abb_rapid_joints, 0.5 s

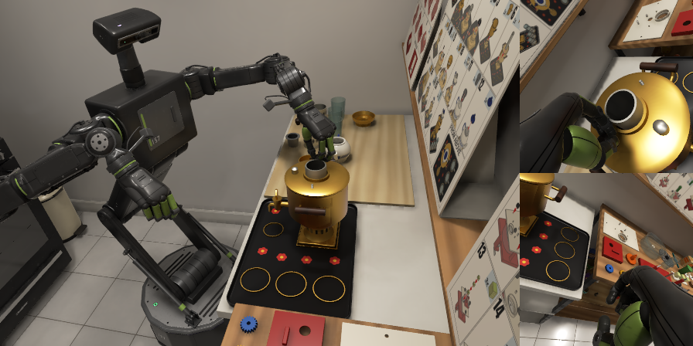R joints 99 81 -76 133 -102 83 -128, 392 -301 256, 0 0 -100, 100 0 0, 8, tips 17 31 106, 18 64 108, 7 43 74, -10 41 66, -22 39 60. L joints 95 30 -80 83 71 -74 39, 603 94 249, -1 0 -100, -96 28 1, 2, tips 21 -43 121, 22 -54 123, 7 -66 124, -10 -43 56, -22 -42 51. Torso joints 376. Base. Camera 1024 -708 827, -51 65 -56, 83 55 -12
T_ROB_R: MoveAbsJ [98.5,81.3,-75.5,132.9,-102.4,82.8,-128.4], vmax, fine, tool0;
T_ROB_R: g_MoveTo 7.5;
T_ROB_R: Set_thumb [17.5,30.8,106.2];
T_ROB_R: Set_index [17.6,63.6,107.8];
T_ROB_R: Set_middle [6.6,43.0,73.9];
T_ROB_R: Set_ring [-10.2,40.5,66.1];
T_ROB_R: Set_little [-21.7,38.8,59.5];
T_ROB_L: MoveAbsJ [95.0,29.7,-80.3,83.3,70.5,-73.7,39.0], vmax, fine, tool0;
T_ROB_L: g_MoveTo 2.2;
T_ROB_L: Set_thumb [20.9,-42.8,121.4];
T_ROB_L: Set_index [22.5,-54.2,122.9];
T_ROB_L: Set_middle [6.6,-65.8,124.3];
T_ROB_L: Set_ring [-10.0,-43.2,55.8];
T_ROB_L: Set_little [-22.0,-41.7,50.7];
Set_torso [375.8];
Set_base [0.0,0.0,0.0];

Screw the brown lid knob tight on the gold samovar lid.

T_ROB_R: MoveAbsJ [98.5,81.3,-75.5,132.9,-102.3,82.9,-128.4], vmax, fine, tool0;
T_ROB_R: g_MoveTo 7.7;
T_ROB_R: Set_thumb [16.8,30.7,106.9];
T_ROB_R: Set_index [17.6,63.5,107.7];
T_ROB_R: Set_middle [6.6,43.0,74.1];
T_ROB_R: Set_ring [-10.2,40.6,66.3];
T_ROB_R: Set_little [-21.5,38.8,59.5];
T_ROB_L: MoveAbsJ [94.2,30.4,-79.0,82.5,73.3,-71.9,31.9], vmax, fine, tool0;
T_ROB_L: g_MoveTo 0.0;
T_ROB_L: Set_thumb [17.6,-55.3,116.0];
T_ROB_L: Set_index [21.5,-50.2,121.9];
T_ROB_L: Set_middle [5.6,-55.8,121.4];
T_ROB_L: Set_ring [-10.2,-43.4,55.7];
T_ROB_L: Set_little [-21.3,-41.9,51.4];
Set_base [0.0,0.1,0.0];
